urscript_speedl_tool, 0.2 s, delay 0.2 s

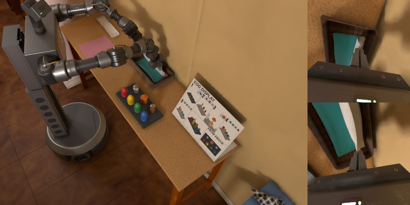R 57 1385 1275, 27 95 19, 78 -32 54, 2. L -60 1387 1442, 26 95 19, 78 -32 54, 2. Camera 1486, 1 82 58, 100 -1 0

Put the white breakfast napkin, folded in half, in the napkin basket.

speedl(in_tool([0.002, -0.059, 0.025, 0.18, 0.00, -0.01]), a=5) # right
rq_move(245) # right
speedl(in_tool([-0.001, -0.055, 0.025, 0.19, -0.01, 0.00]), a=5) # left
rq_move(246) # left
